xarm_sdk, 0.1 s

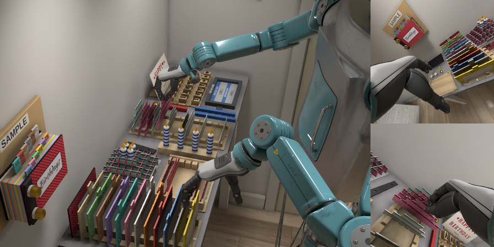R 519 -422 126, 14 -4 -99, 96 -25 14, 0, tips 15 40 123, 23 53 125, 6 53 125. L 390 230 267, 0 0 -100, -100 0 0, 96, tips 15 12 123, 21 -106 124, 4 -106 125. Base. Camera 480 1007 1016, -2 -82 -57, -100 0 3
right.set_servo_cartesian([519.4, -422.5, 126.5, 171.9, 0.0, 75.3])
right.set_gripper_position(0)
right.move_thumb(15.1, 40.4, 123.4)
right.move_index(23.2, 52.9, 125.3)
right.move_middle(6.4, 53.0, 124.5)
left.set_servo_cartesian([390.4, 230.0, 266.7, 180.0, 0.0, -90.0])
left.set_gripper_position(850)
left.move_thumb(15.2, 12.0, 123.1)
left.move_index(21.2, -105.7, 124.2)
left.move_middle(4.1, -106.2, 125.3)
base.move(0.0, 0.0, 0.0)

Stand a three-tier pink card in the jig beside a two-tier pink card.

right.set_servo_cartesian([518.9, -417.9, 162.5, 171.3, -0.7, 75.8])
right.set_gripper_position(2)
right.move_thumb(15.1, 47.4, 121.4)
right.move_index(22.3, 49.1, 123.9)
right.move_middle(5.7, 49.7, 123.4)
